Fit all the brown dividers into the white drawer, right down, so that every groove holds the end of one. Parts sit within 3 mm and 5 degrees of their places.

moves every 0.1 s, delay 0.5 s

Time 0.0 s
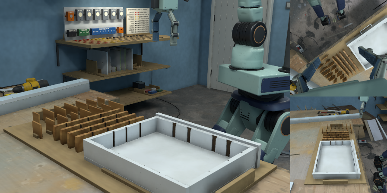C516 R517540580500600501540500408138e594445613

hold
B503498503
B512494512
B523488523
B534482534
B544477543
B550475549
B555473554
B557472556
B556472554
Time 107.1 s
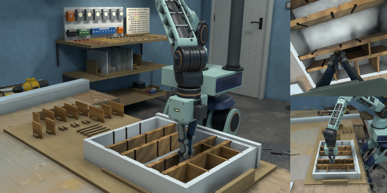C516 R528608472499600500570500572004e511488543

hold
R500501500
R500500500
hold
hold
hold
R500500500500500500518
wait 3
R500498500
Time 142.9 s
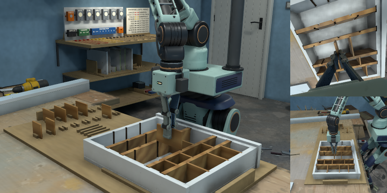C516 R517594489499600500569501572004e504474560

R500500501
R499500499
R499501499
R500501500
R501501500
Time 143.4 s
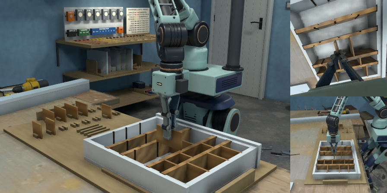C516 R517594488499600500569501572004e504474559

hold
R500500500
hold
R500500500
R500505500
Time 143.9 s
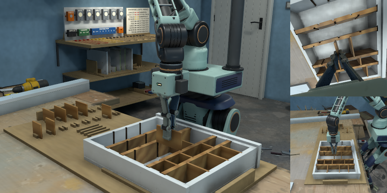C516 R517595489499600500569501572004e504474559

R500510500
R500516500
R500519500
R500519500
R500517500
R500514500
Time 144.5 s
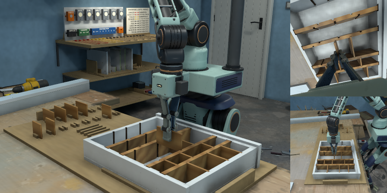C516 R517597489499600500569501572004e504475558

R500509500
R500505500
R500503500
R500502500
hold
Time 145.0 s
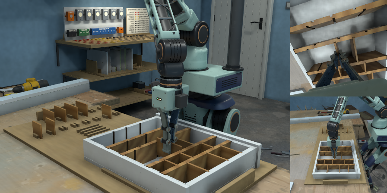C516 R517607488499600500569501572004e503480554

hold
R500500500
hold
hold
hold
R500500500500500500518
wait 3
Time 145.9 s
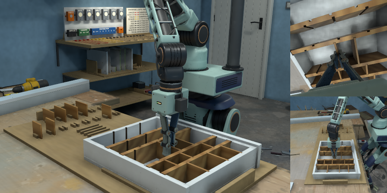C516 R517608489499600500569501572004e503481554

hold
hold
R500497500
R500488500
R499478502
R495470506
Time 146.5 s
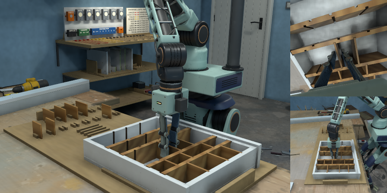C516 R517608489499600500569501572024e503481554

R488470514
R477480527
R467491539
R460498548
R456500552
R455500553e487489541
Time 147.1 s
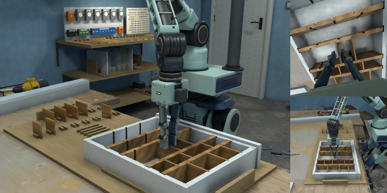C516 R515597490499600499569501572024e503473561

R455500553e488491540
R456500552e491493538
R455500552
R455500554501501500500
R455500553
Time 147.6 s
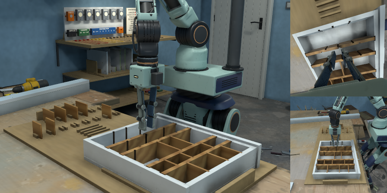C516 R495594514499600499569501572024e497464582

R454500553
R455500553
R455500553
R456500553e492508533
R456500552
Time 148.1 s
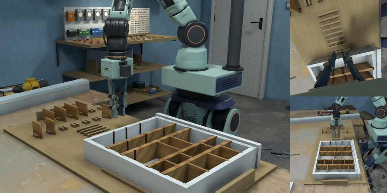C516 R471594542500600500570500572024e493462603

R455501553
R456501553
R459503548
R465507541
R474511531
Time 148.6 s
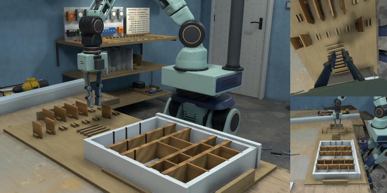C516 R446594571500600500570500572024e489465621

R484513520
R491511510
R497507503
R499504500
hold
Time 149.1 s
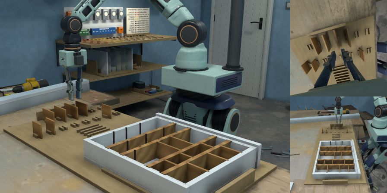C516 R426595595501600500570500572024e484472632

hold
hold
hold
hold
R501506500
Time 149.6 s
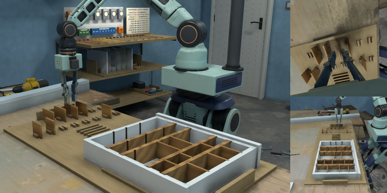C516 R421600600500600500570500572024e481476635

R501513500
R501518500501501500500
R500519500e492511500
R500516499500500500500
R500512501
R500506500
R500503500500500500476
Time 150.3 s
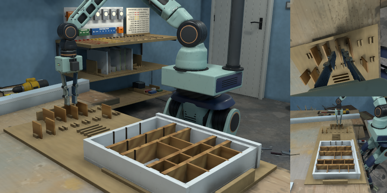C516 R422604600500600501570499571024e479478634

hold
hold
hold
hold
hold
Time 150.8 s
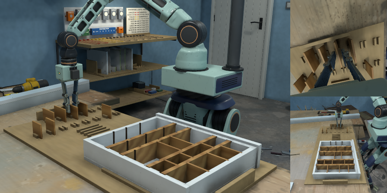C516 R422610600500600501570499571024e477482634

R500498500
R500490500
R500478500
R501464500
R502455497
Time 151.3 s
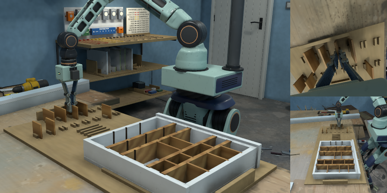C516 R422611600500600501570499571004e477482634

R508456487
R515463475
R524477461
R530489450
R533497443
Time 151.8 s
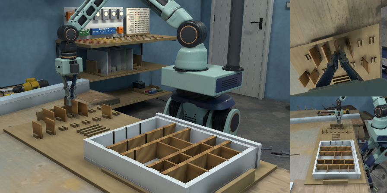C516 R422601600500600501570500571004e481476635

R535499441e502493474
R536500442
R536500442
R535500441
R535500441
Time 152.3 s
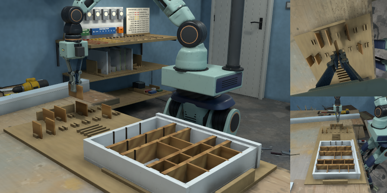C516 R433585581500600501570499571004e490464623

R535500441
R536500441
R536500441e499508465
R535500442e499510465
R535500441e501512462
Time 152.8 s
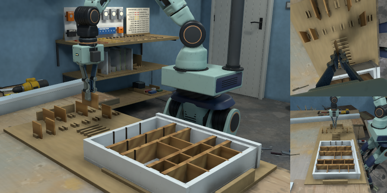C516 R453585549500600502570499571004e491463606

R536500441e503513460
R537500440499499500500e506516458
R535500442e508518458
R534500443e510520458
R533500445e512521459
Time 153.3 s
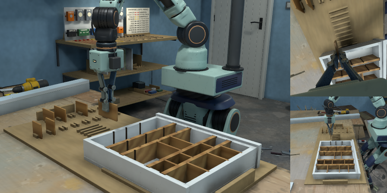C516 R472585517500600502570499571004e492468585

R528502454e512520465
R521503465e511517473
R512504479e507511484
R506505489e503507492
R502504496e500503497
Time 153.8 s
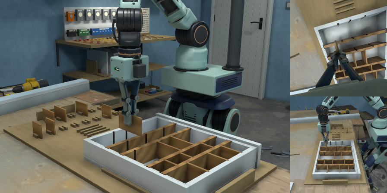C516 R492585485499600502570499572004e497478561

Re499501499
R500501500
hold
hold
hold
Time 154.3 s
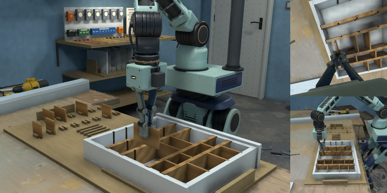C516 R500587472499600501570500572004e500484553

hold
R499507501
R499515501
R499516500
R500511500
R501507500
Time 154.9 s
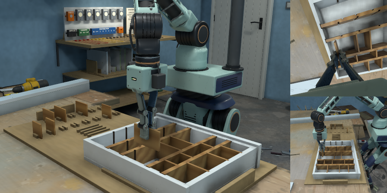C516 R501587472499600501570500572004e500484553

R501504500
R500502500
R500501501
R500501500
R499500499
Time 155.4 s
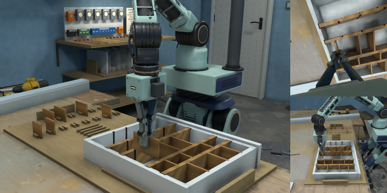C516 R500594472499600500570500572004e499487551

R499500500
R500501501
hold
R499501500
hold
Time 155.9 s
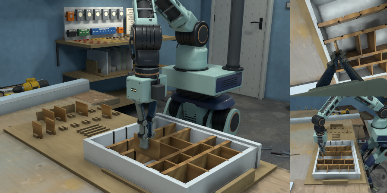C516 R500595472499600501570500572004e499487551

R500501500
hold
hold
hold
R500504500
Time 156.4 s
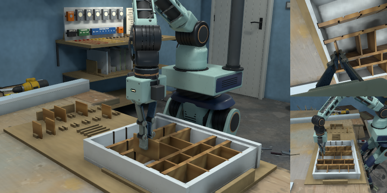C516 R500595472499600501570500572004e499488551

R500510500
R500516500
R500519499
R501520500
R500518500
R500513500
R500509500
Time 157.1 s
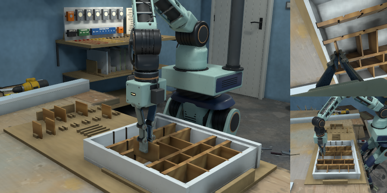C516 R500599472499600501570500572004e499489550

R500505500
R500504500
hold
hold
R500500500
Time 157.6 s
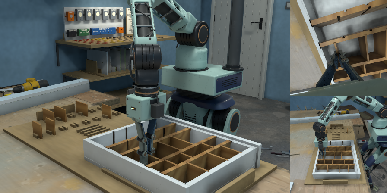C516 R500607472499600501570500572004e498494548

hold
hold
hold
R500501500500500500518
hold
hold
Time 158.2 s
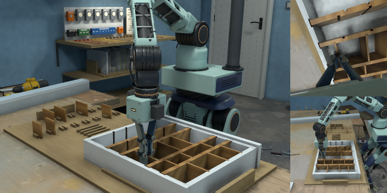C516 R500608472499600501570500572004e498494547

hold
hold
hold
R500496500
R500489500
R500480501
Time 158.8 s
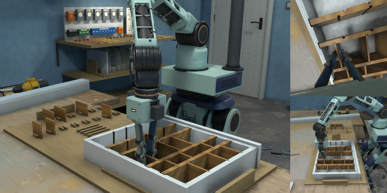C516 R500608472499600501570500572024e498494547

R498472505
R495471515
R491479529
R487489542
R483496553
R481499559
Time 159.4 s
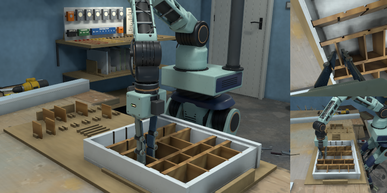C516 R500602472499600500570500572024e499489550

R480500563
R481500561e495479542
R481500562e497481542
R480500562e501482541
R480500563e504483540
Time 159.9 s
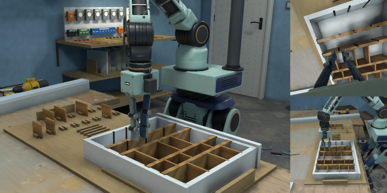C516 R493594493499600500570501572024e495473569

R480500563e505485539
R481500561e507488537
R481500561e508490536
R480500563
R480500562
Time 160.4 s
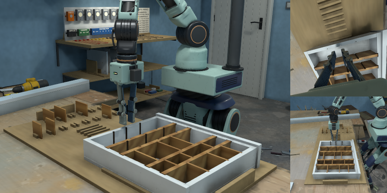C516 R482594527499600500570501572024e495462592

R480500563
R480501562
R481501560
R483503555
R486508545
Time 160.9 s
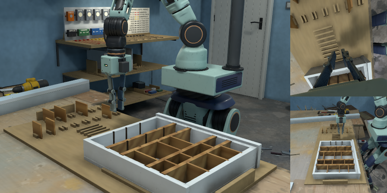C516 R472594561500600500570500572024e500456613

R489512534
R493512520
R497510509
R499506503
R500503501
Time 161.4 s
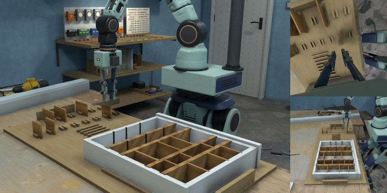C516 R461595593500600500570500572024e503456629

hold
hold
R499500499
hold
hold
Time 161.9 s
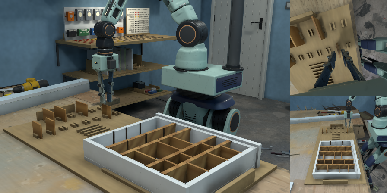C516 R459600601500600500570499572024e500459631

hold
R500506500500501500500
R500513500
R500518499
R501519499e485511498
R501516500e487509498
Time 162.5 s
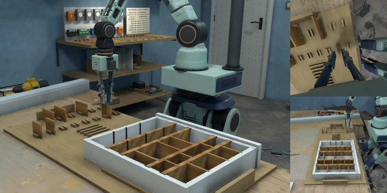C516 R459600601500600501570499572024e500459631

R500511501e491506497
R500506500e495503498
R500503500501500500476e498502499
hold
hold
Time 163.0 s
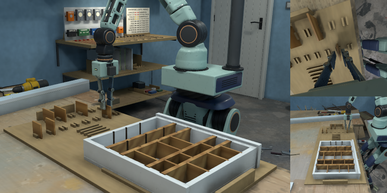C516 R459608600501600501570499571024e493463630

R500500500
hold
hold
R500499500
R500490500
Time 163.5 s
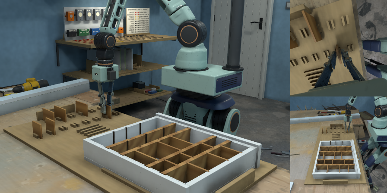C516 R459611601500600501570499571016e491465629

R500479500
R501466500
R502457498
R508456490
R515462480
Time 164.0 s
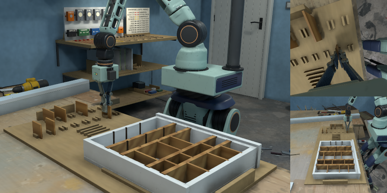C516 R459610600500600501570499571004e493463629

R525475466
R533488456
R537496450
R540499447
R542501445
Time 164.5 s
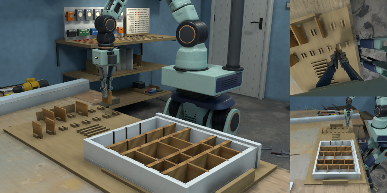C516 R461590598500600501571499571004e511452628

R541501445
R541501445e494502479
R541500446e490504478
R541500445
R540501446
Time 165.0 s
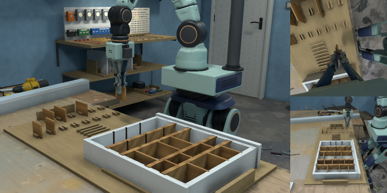C516 R480585573499600502571499571004e517448614

R540501447
R537500451
R531501460
R523503470
R514505481
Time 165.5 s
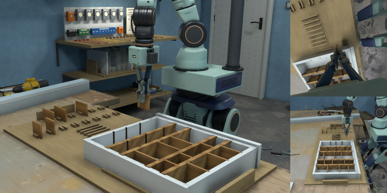C516 R502585544499600502571499571004e513451599

R507506491
R502504497
R500502499499500500500
R500501500
hold
